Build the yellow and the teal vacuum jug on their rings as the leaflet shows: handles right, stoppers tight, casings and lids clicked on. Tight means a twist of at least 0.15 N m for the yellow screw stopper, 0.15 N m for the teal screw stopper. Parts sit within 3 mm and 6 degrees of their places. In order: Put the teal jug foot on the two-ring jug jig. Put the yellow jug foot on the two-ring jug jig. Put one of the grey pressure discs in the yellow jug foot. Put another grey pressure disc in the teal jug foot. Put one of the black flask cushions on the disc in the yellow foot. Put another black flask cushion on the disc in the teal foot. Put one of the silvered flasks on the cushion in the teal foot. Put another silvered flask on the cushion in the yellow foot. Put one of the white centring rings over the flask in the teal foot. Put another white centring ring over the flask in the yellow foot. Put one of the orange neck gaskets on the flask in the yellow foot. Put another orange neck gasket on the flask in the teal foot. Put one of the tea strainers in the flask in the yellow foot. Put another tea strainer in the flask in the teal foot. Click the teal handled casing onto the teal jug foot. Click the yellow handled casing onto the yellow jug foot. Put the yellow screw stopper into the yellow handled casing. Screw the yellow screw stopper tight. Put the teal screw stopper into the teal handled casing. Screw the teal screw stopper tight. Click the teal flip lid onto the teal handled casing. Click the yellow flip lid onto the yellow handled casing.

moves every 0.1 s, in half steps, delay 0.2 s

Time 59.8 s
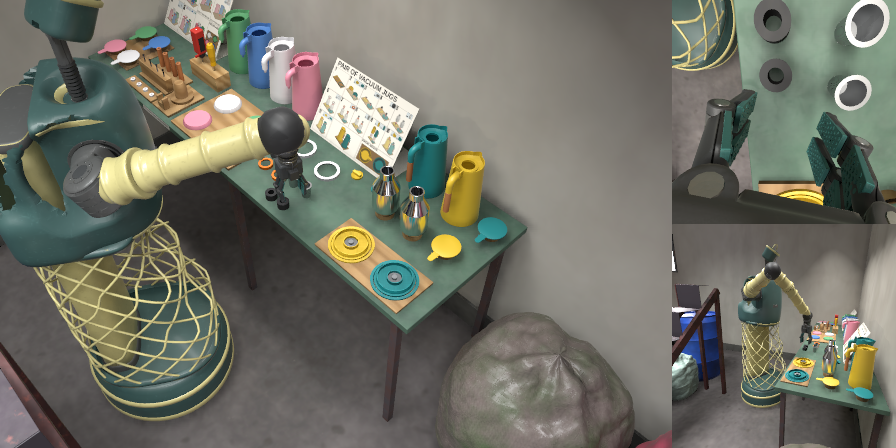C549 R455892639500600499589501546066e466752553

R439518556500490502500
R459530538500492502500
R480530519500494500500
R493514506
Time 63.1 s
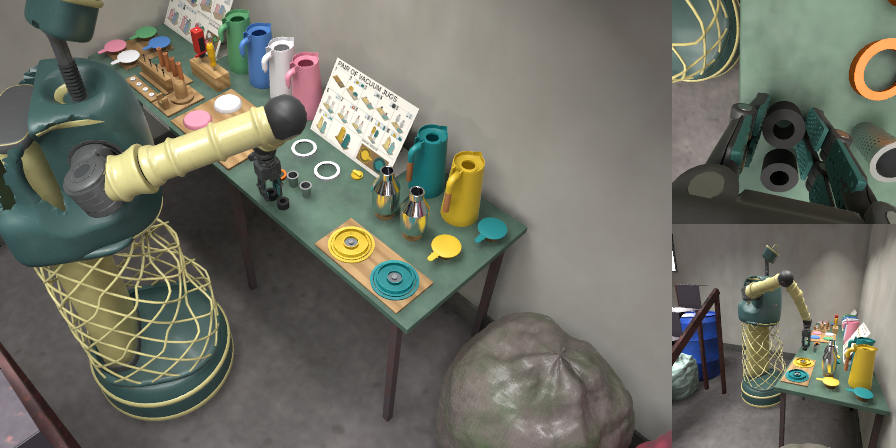C549 R437908654500600500584500555040e466763577

R541436464498508500500
R563456449500510502500
R573482441500508502500e506490417
R578498436500508500500e507502421
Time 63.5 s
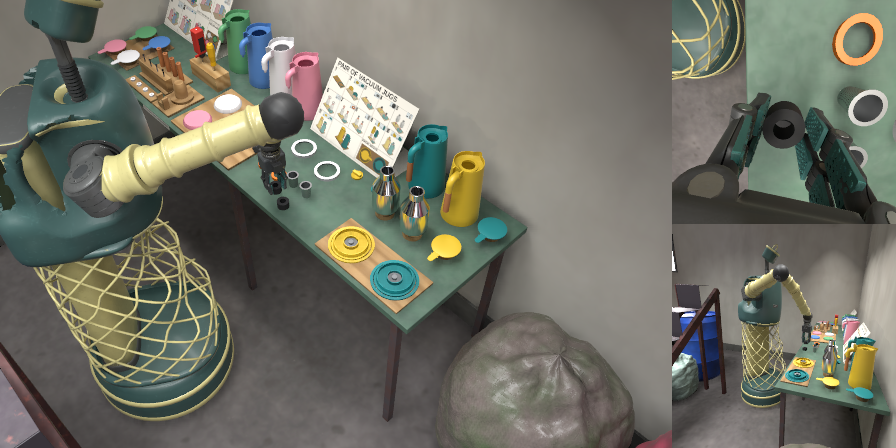C549 R444895648500600500586500550039e465754567

R578504436500508498500e505504427
R578504436498508498500e502504434
R578504434498508500500e500504434
R578502434500506500500e499510431
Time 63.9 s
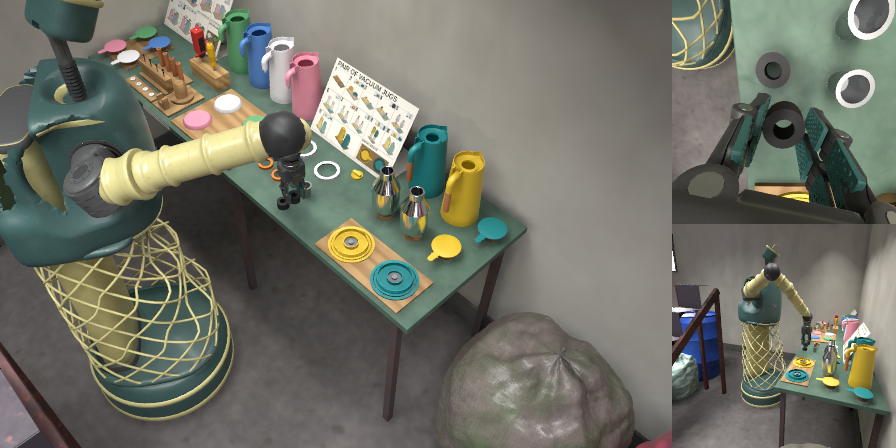C549 R461895635499600500589500545039e467754549

R576502434500506498500e498512435
R578504436500508498500e497512441
R576504436500508498500e496514446
R576502436500508498500e495514448
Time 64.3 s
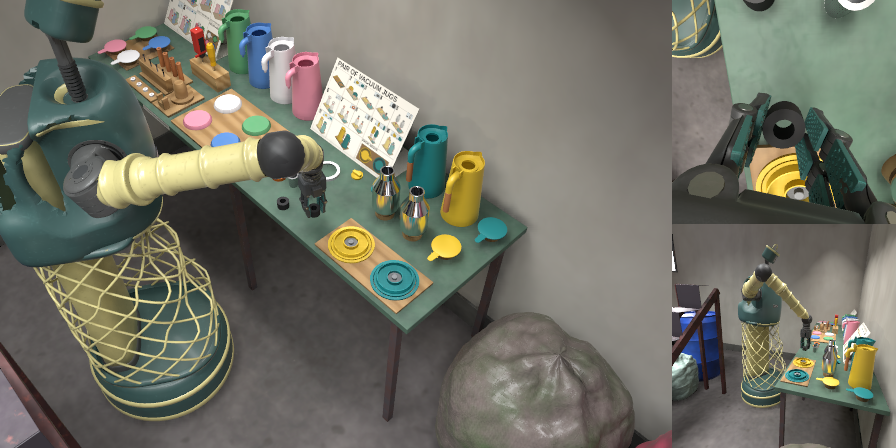C549 R478895620499600500592501540039e467756534

R578502436500508500500e493512450
R577502438500506500500e494516454
R571502441498506498500e495518460
R559502450498506498500
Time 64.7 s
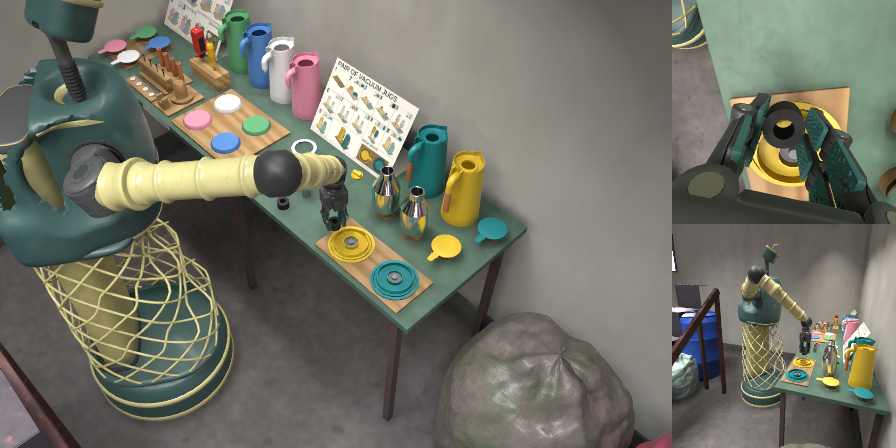C549 R496896606499600501594501535039e466759522

R541502464
R521500483500502498500
R505498497
hold
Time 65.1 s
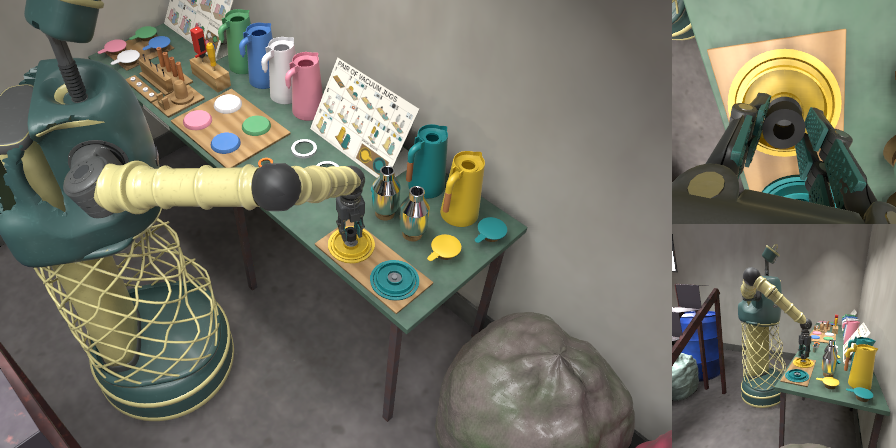C549 R507897596499600500595501532039e465763514

hold
hold
R500500502
R501500504
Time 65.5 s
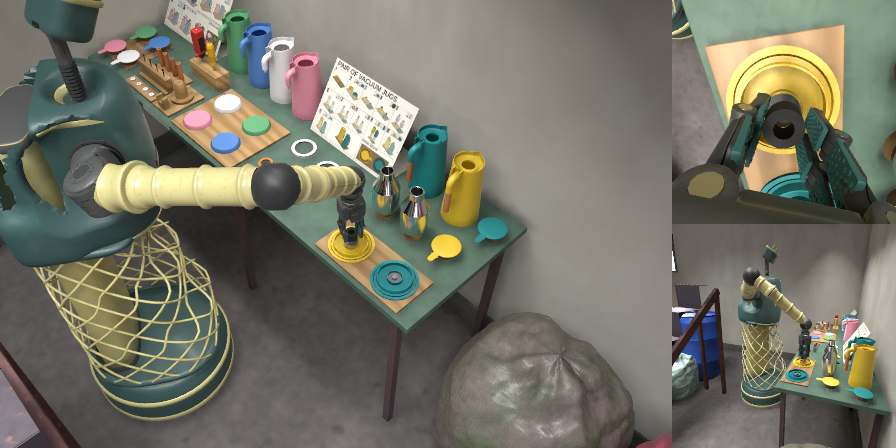C549 R507897596500600500595500531039e465762514

R499500504
hold
hold
R500498500
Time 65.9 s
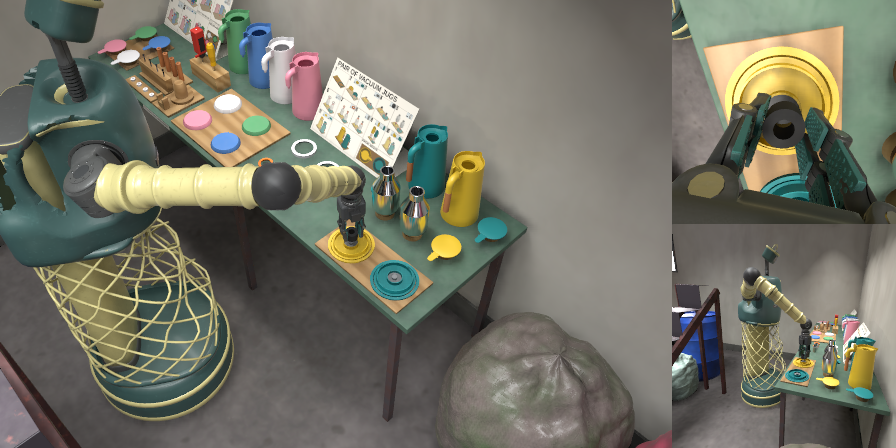C549 R507897597500600500595500531039e465763515

hold
R500506500
R498522498
R498528498
R498524500
R498520500
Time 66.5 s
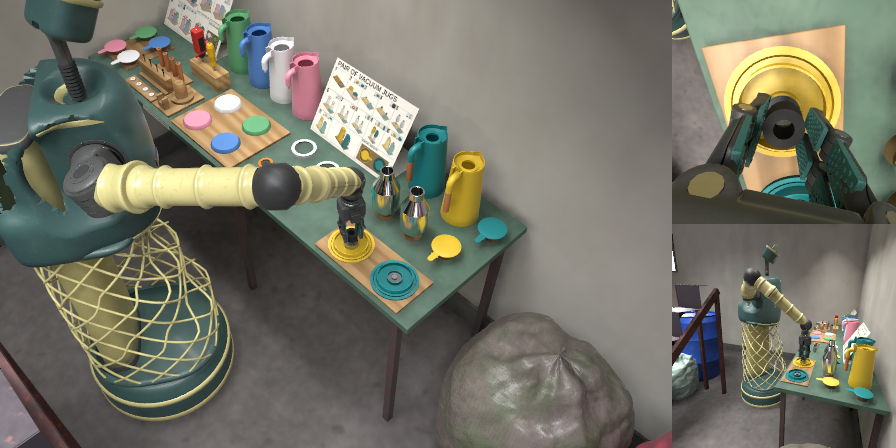C549 R507899597500600500595500531039e465764515

R500520498e503518497
R500514498e503516495
R500506500e502506500
Re500500500
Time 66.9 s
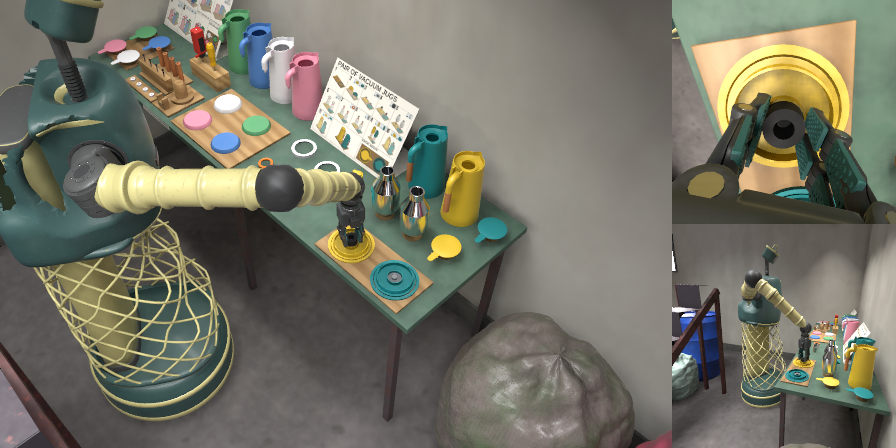C549 R507904596500600500595500531039e466767516

hold
hold
R500502502500500500526
hold
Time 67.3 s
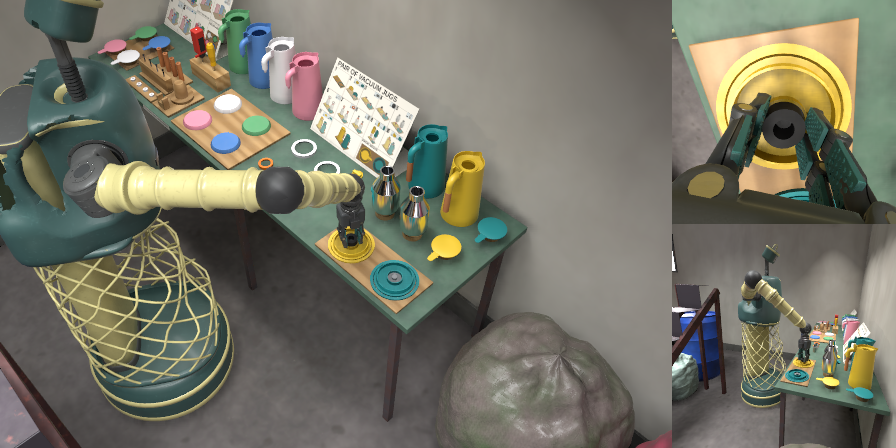C549 R507905596500600500595500531039e466767516

hold
hold
R500486500
R500462498
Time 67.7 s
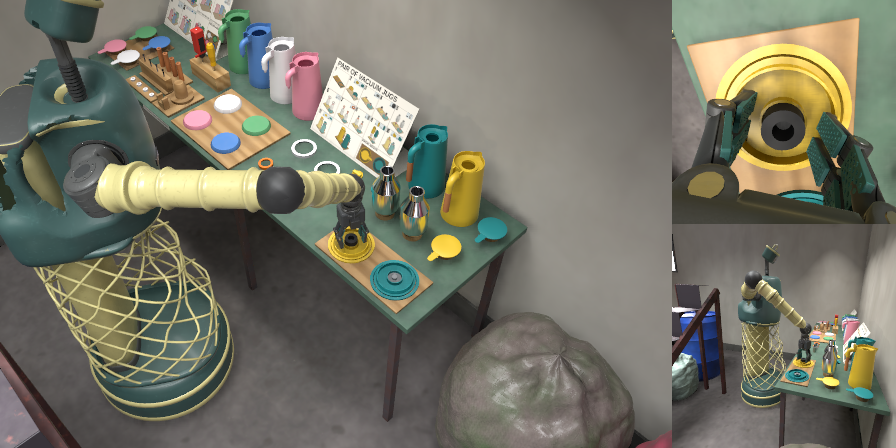C549 R507905597500600500595500531065e467768517

R486446509500498500500
R462444531500492502500
R443456549500490502500e495468515
R431478558500492500500e500476527
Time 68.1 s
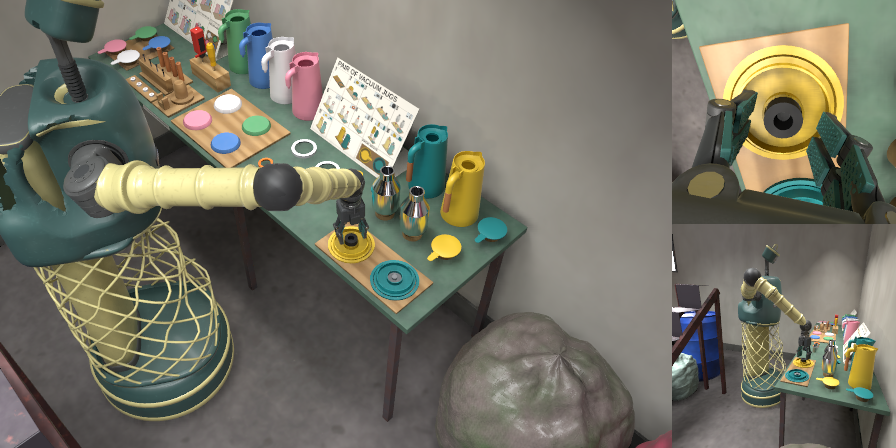C549 R506898597500600500595500532065e465763515

R425492561500492500500e503480540
R421498562500490502500e505482550
R421498562500492502500e505486552
R422498564500492500500e506488554
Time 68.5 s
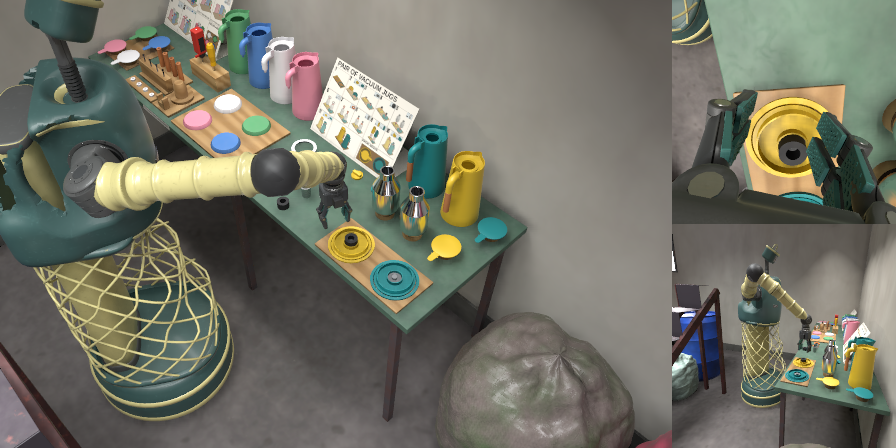C549 R492892609500600500592500538065e465756521

R422498564500492500500e505490558
R424498564500492502500e503490563
R422498564500490502500e503492563
R422498564500490500500e502494565
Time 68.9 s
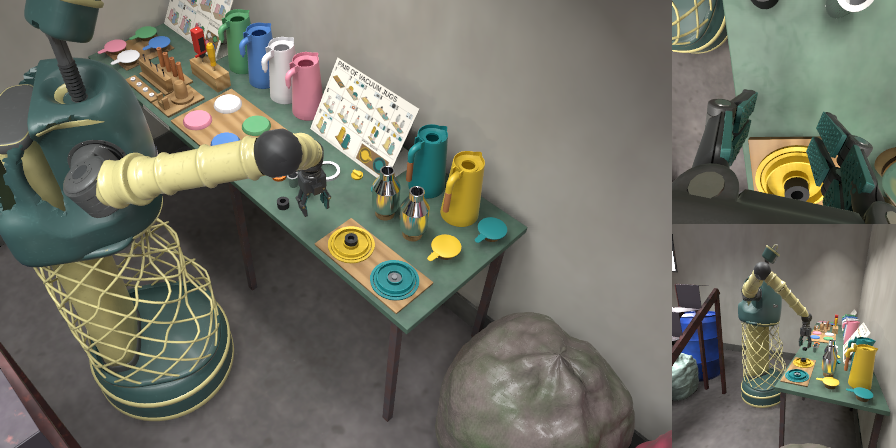C549 R474892622500600500590500544065e466753534

R423502562500492500500e500498567
R425508559500492502500e500502567
R439520548500492502500e501510563
R462530531500492500500e504520546
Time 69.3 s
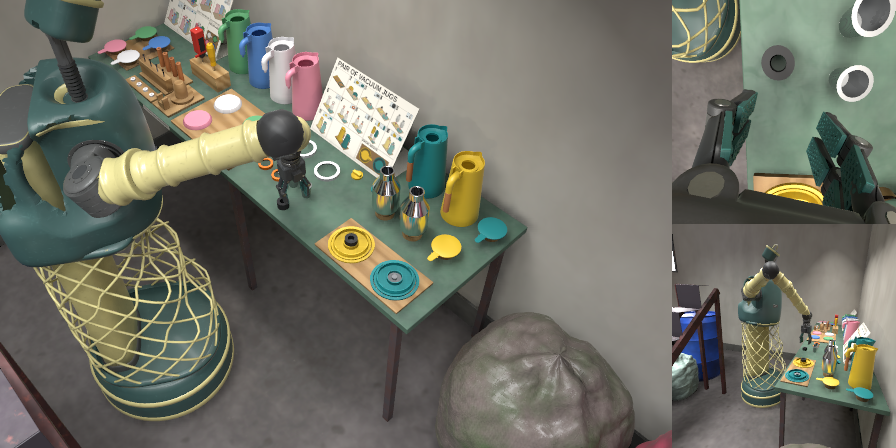C549 R457891636500600500586500550065e466751549

R481528516
R493514506
hold
R500498500
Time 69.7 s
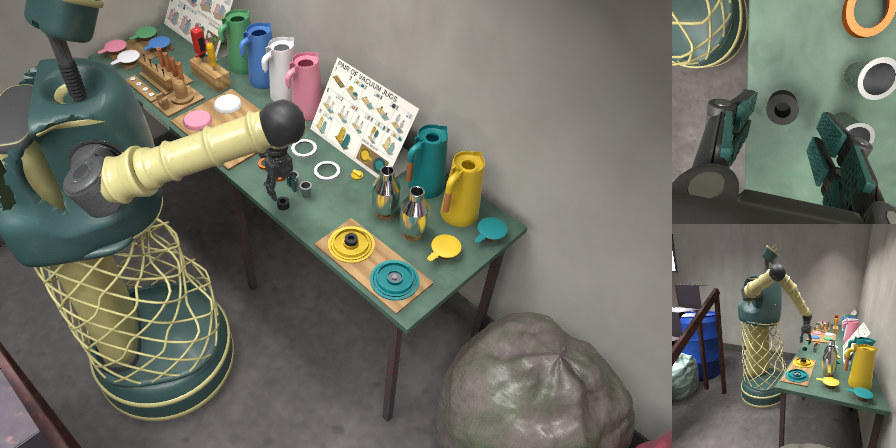C549 R448897644500600499584501555065e466755560

hold
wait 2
R500498498
hold
R500500498
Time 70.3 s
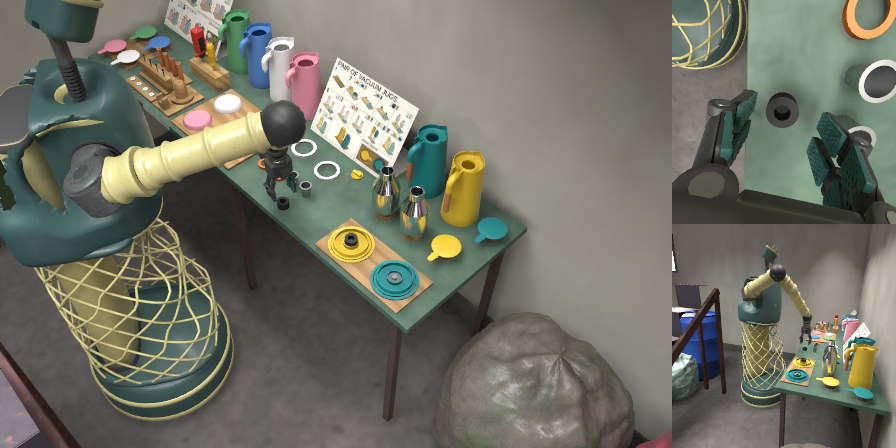C549 R448897644500600500584500554065e466755560

hold
hold
R500516500
R500534498
R502542498
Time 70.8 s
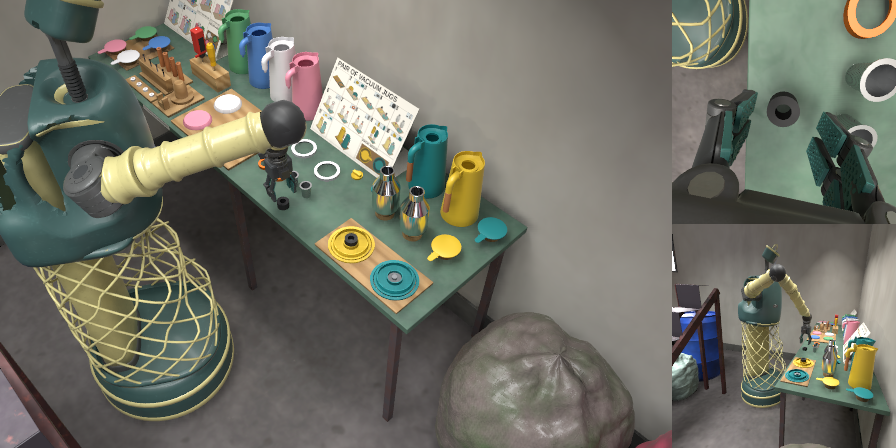C549 R448897643500600500584500554065e466755560

R502542500e510534508
R500536500e508530508
R498528500e504520509
R498516500e502512508
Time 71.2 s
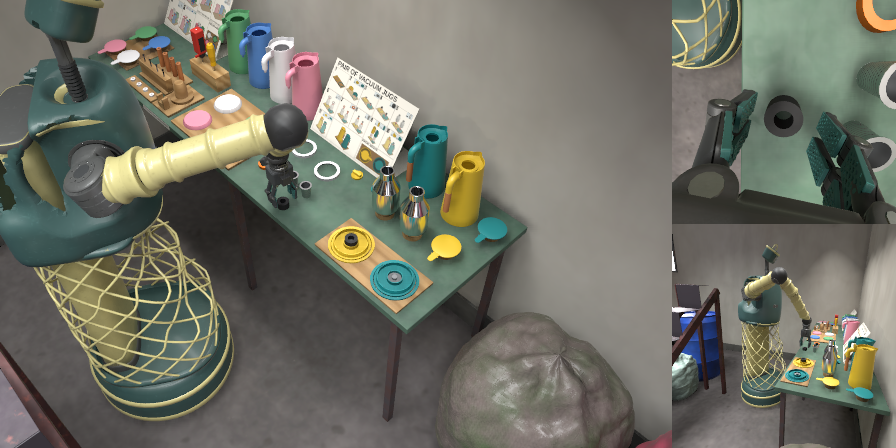C549 R448905643500600500584501554065e468760563

hold
R500498500
hold
R500500500500498500472
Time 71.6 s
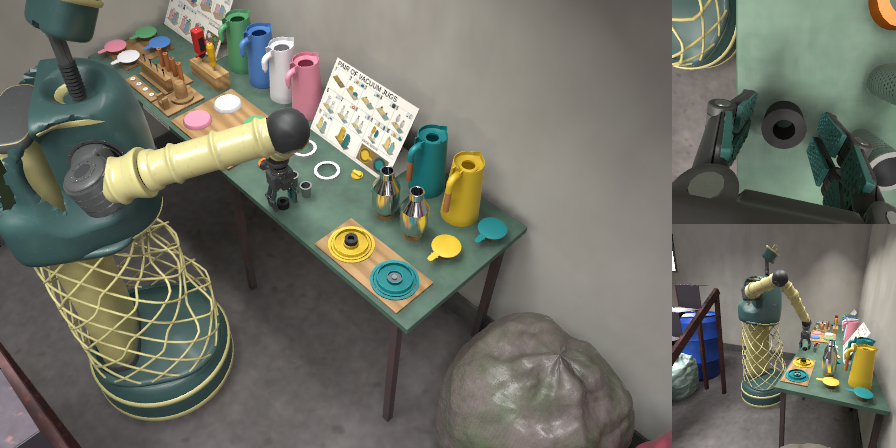C549 R448909643500600500584501554065e469763564

hold
hold
R500498500
R500494500500502500494
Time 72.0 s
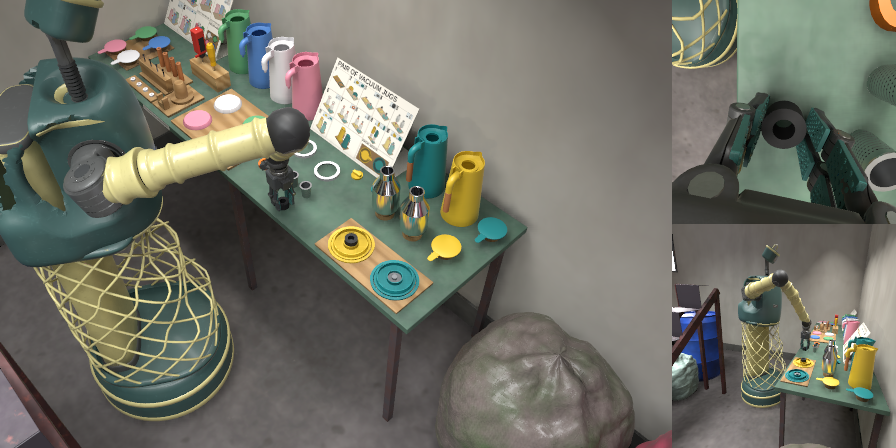C549 R448909643500600500583501555041e469763564

R502474500
R507450494500504500500
R522434479500510500507e491456451
R541432462500512500500e492458428
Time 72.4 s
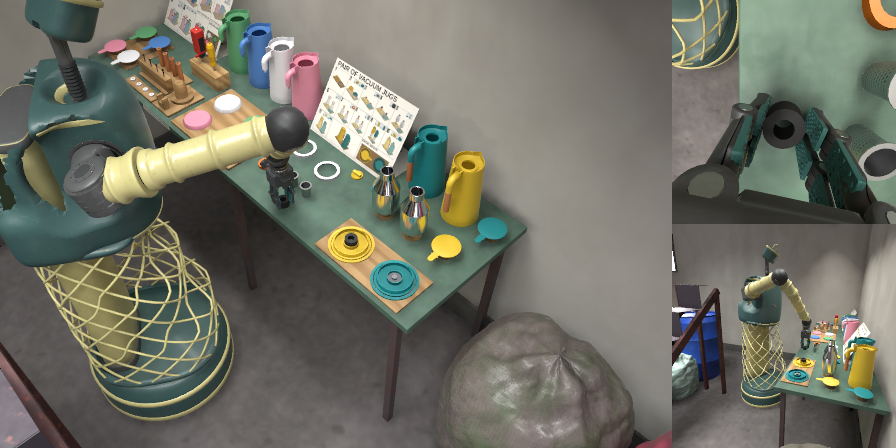C549 R449905643500600500584500554039e468761563

R560452446500512502500e494472417
R572478435500512500500e497488419
R575494432500512500500e497500423
R579496432500512500500e496504425
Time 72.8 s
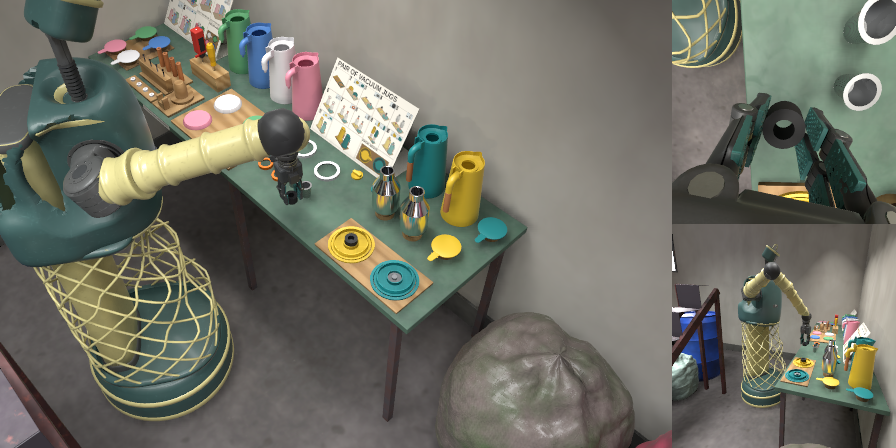C549 R459893633499600500589500546039e466752549

R577496430500510500500e495506429
R579496430500510498500e493508432
R577496430500512498500
R575498430498512498500
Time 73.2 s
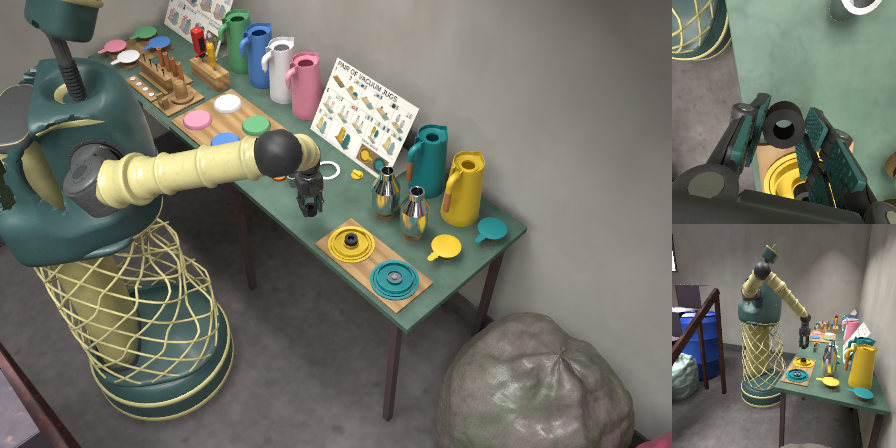C549 R476893618499600501592501539039e466753532

R575498432498510500500e492512446
R577498432500510500500e492518444
R577498430500512498500e491516449
R577496430500512498500e490514455
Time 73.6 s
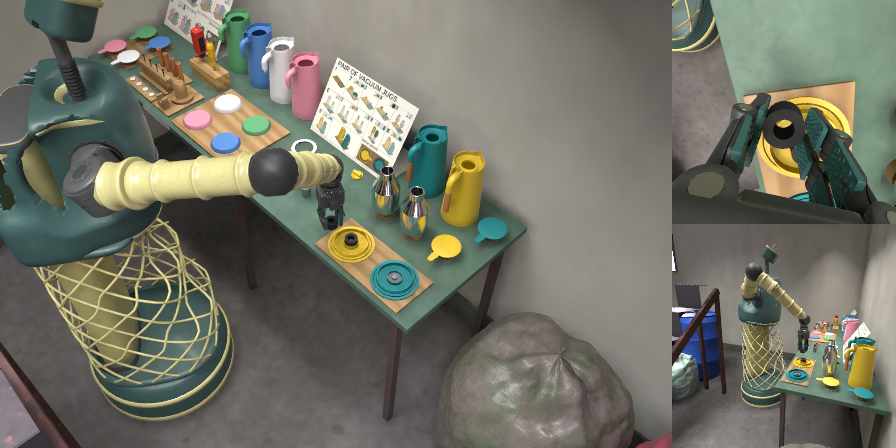C549 R493892603499600500595501531039e464755519

R575496432500510498500e491514459
R577496430498510498500e494520464
R575498432498510500500
R576498434500510500500
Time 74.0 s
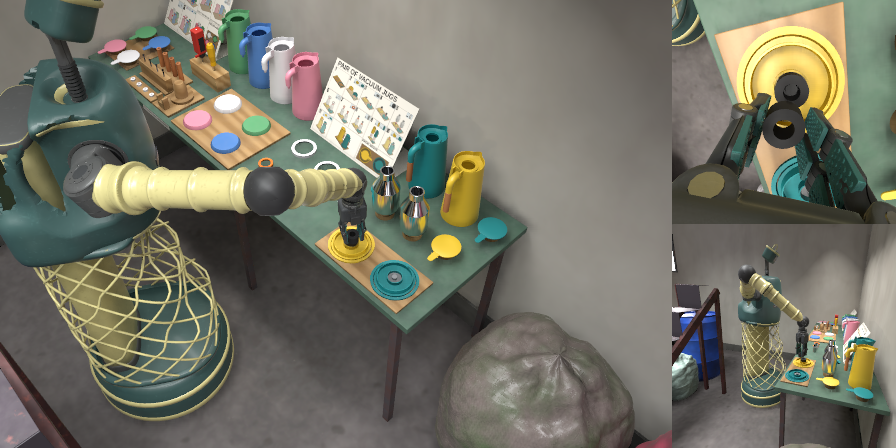C549 R510892588500600500597500523039e462759508

R575496430500512498500
R577496430500512498500e497524476
R571504433500510498500e500530482
R568514438500510498500e504532491
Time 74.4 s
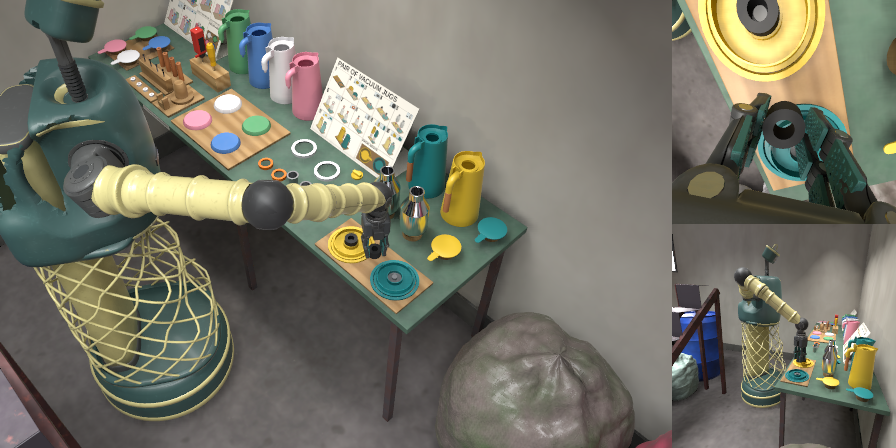C549 R527891572499600500599501514039e461764501

R552524458500510498500e506528501
R529530475500508498500e510528506
R510520490498504498500
hold
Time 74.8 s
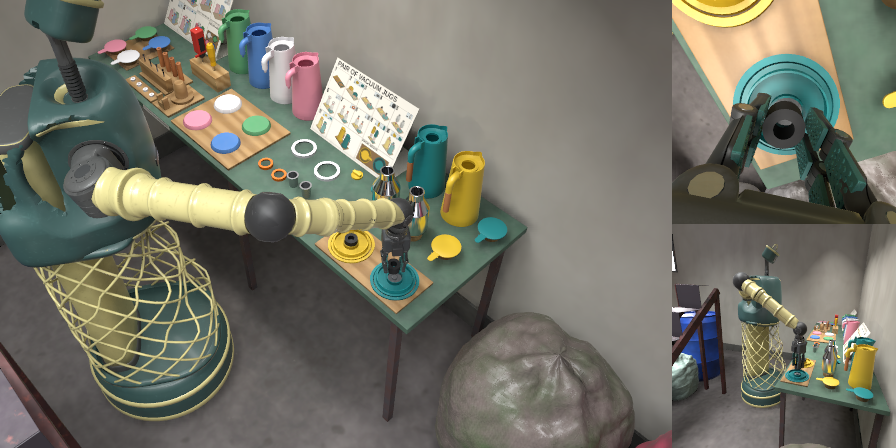C549 R541896561499600501600501507039e461771499

R498498502
hold
R501500504
hold
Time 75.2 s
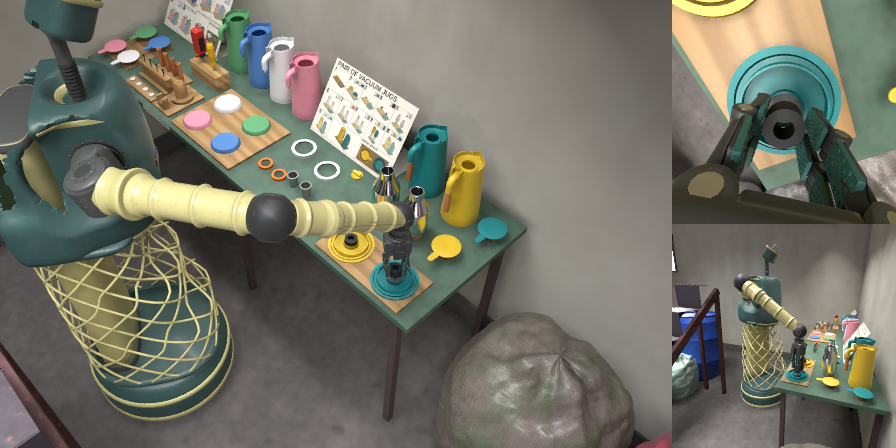C549 R541897560499600500600501506039e462773500

R500506502
R500520502
R500528502
R500526502
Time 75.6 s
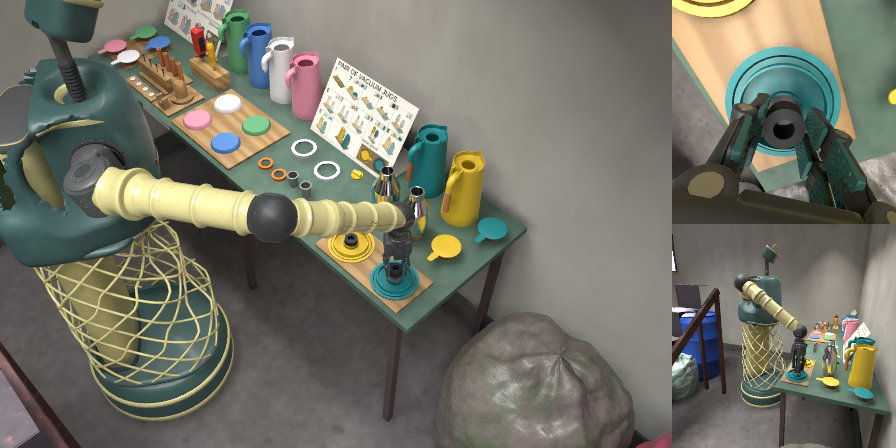C549 R542899560499600500600501506039e462773500

R498520502
R498518502
R498512500
R498506500
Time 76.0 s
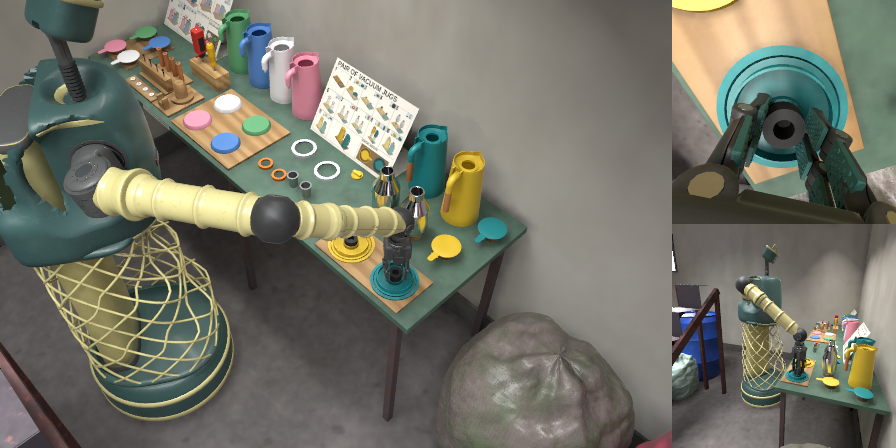C549 R542904561499600500600501506039e464776502

hold
hold
R500504502500500500533
hold
hold
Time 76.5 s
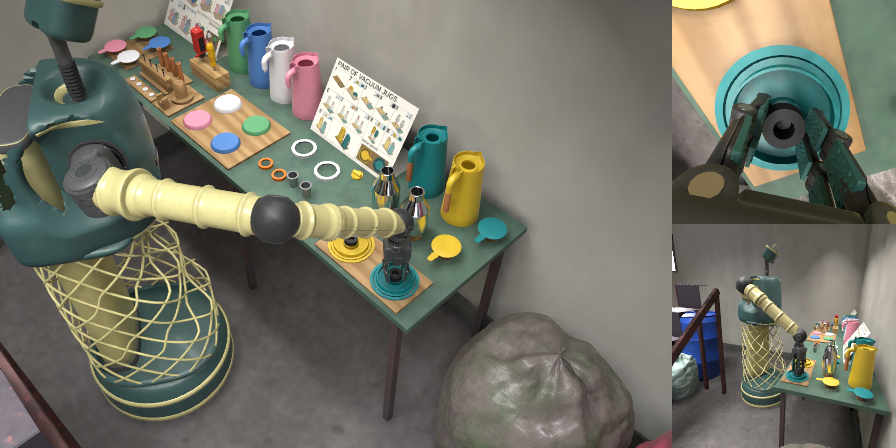C549 R542905561500600500600500506039e464777502

hold
R498498500
R498498498
R500484498e495498489
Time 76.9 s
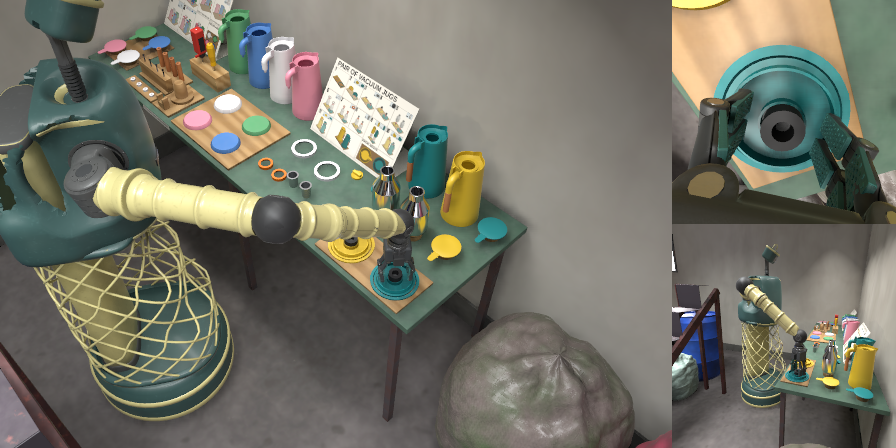C549 R542906561499600500600501506072e464777503

R500456500
R499426506
R503404514
R507396525e487450497
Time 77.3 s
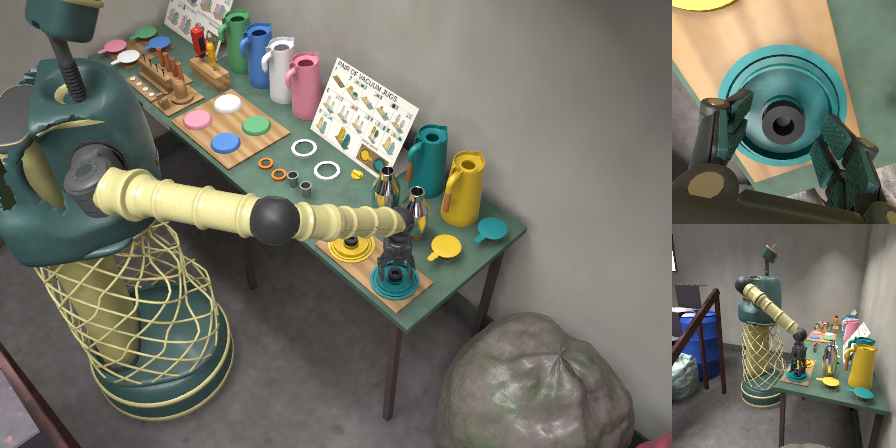C549 R542902560500600500600500506072e463775501

R512398538
R519410551
R526420570
R527430584500500500500e515482558
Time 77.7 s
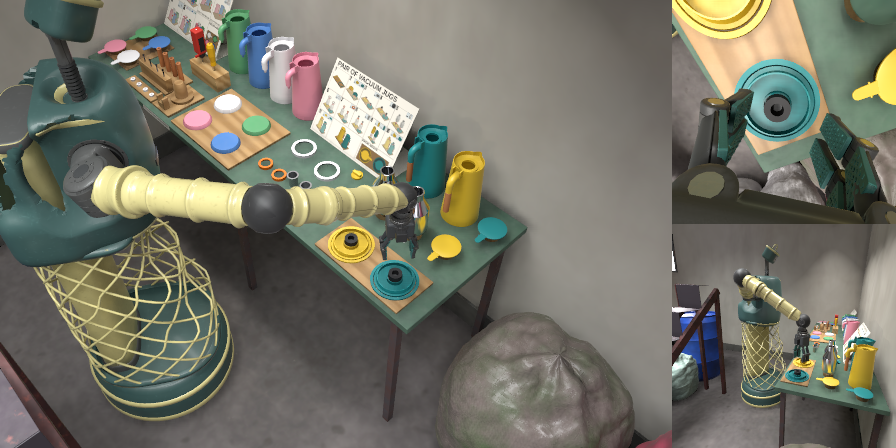C549 R543880565500600500600500506072e461764501

R530436590
R529444588
R532444589
R533446593e517500578
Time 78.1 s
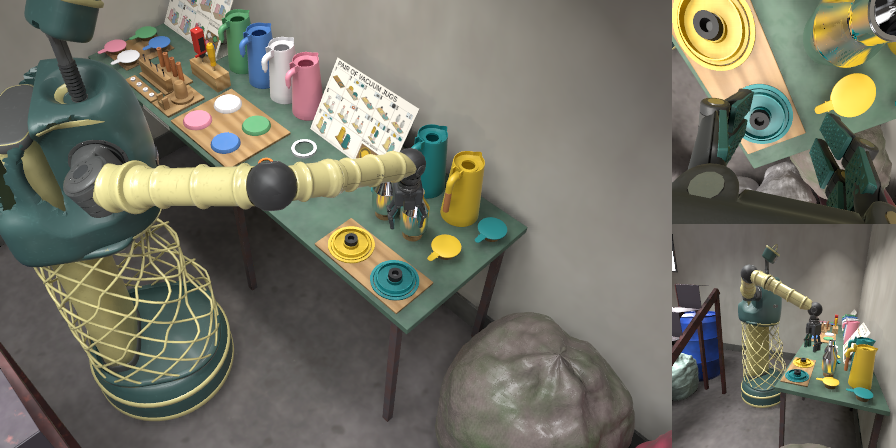C549 R549864582500600500600500506072e463759513

R531450594
R526468580
R519498557
R512514534
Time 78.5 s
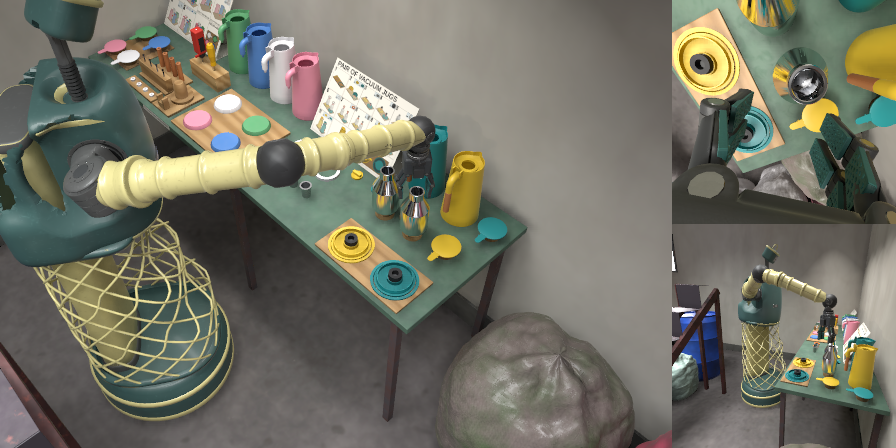C549 R557852603499600500600501506072e467758532

R505510513
hold
hold
hold
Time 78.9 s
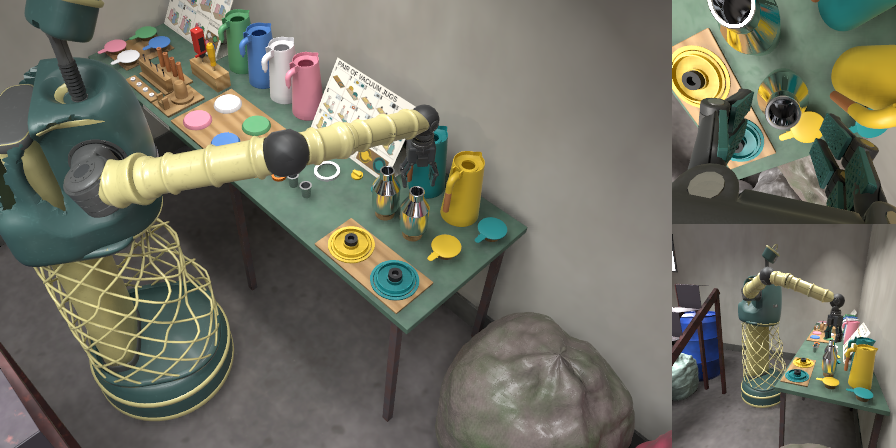C549 R560853611499600500600501506072e469761541

hold
R502520498
R501540494
R501552494
